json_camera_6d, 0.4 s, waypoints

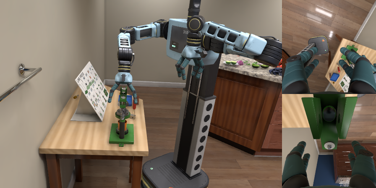R -88 30 1061, -5 100 5, 100 5 6, 112, tips 19 -65 132, 19 64 132, -19 61 132, -19 -61 132. L 215 -85 989, -5 92 39, -93 10 -36, 54, tips 18 35 131, 19 -35 131, -19 -36 131, -19 35 131. Base. Camera 1455, 6 -92 -39
{"right": {"position": [-0.088, 0.030, 1.061], "rotation": [-0.059, -0.049, 0.997, 0.997, 0.046, 0.061], "gripper": 0.112, "thumb": [0.019, -0.065, 0.132], "index": [0.019, 0.064, 0.132], "middle": [-0.019, 0.061, 0.132], "ring": [-0.019, -0.061, 0.132]}, "left": {"position": [0.215, -0.085, 0.989], "rotation": [0.369, 0.383, -0.847, -0.928, 0.099, -0.360], "gripper": 0.054, "thumb": [0.018, 0.035, 0.131], "index": [0.019, -0.035, 0.131], "middle": [-0.019, -0.036, 0.131], "ring": [-0.019, 0.035, 0.131]}, "base": [0.000, 0.000, 0.000]}

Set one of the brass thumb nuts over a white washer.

{"right": {"position": [-0.090, 0.007, 1.087], "rotation": [-0.083, -0.070, 0.994, 0.996, 0.034, 0.086], "gripper": 0.091, "thumb": [0.019, -0.053, 0.131], "index": [0.019, 0.054, 0.131], "middle": [-0.019, 0.053, 0.132], "ring": [-0.019, -0.053, 0.132]}, "left": {"position": [0.217, -0.086, 0.990], "rotation": [0.370, 0.381, -0.847, -0.928, 0.097, -0.361], "gripper": 0.054, "thumb": [0.018, 0.035, 0.131], "index": [0.019, -0.035, 0.131], "middle": [-0.019, -0.035, 0.131], "ring": [-0.019, 0.035, 0.131]}, "base": [0.000, 0.000, 0.000]}
